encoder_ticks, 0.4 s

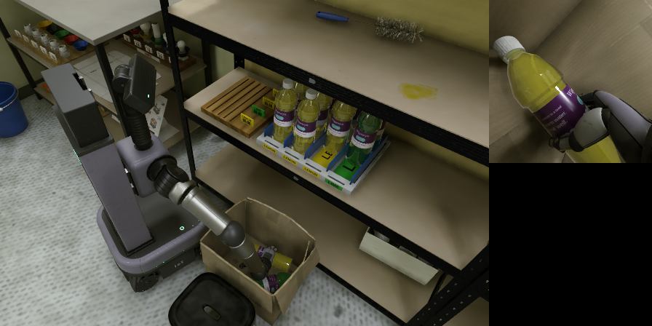R joints 46 62 52 59 -115 48 18, 358 -386 36, 26 14 -96, 83 47 29, 56, tips 13 6 105, 17 75 106, 3 76 105, -11 77 102. Torso joints 197. Base. Camera -167 -947 1521, 39 55 -74, 82 -58 0
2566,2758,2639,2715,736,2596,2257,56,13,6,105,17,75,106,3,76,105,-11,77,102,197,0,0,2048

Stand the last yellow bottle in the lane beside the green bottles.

2639,2841,2629,2845,714,2533,2222,43,13,25,104,17,64,106,3,71,105,-11,73,102,198,0,0,2048
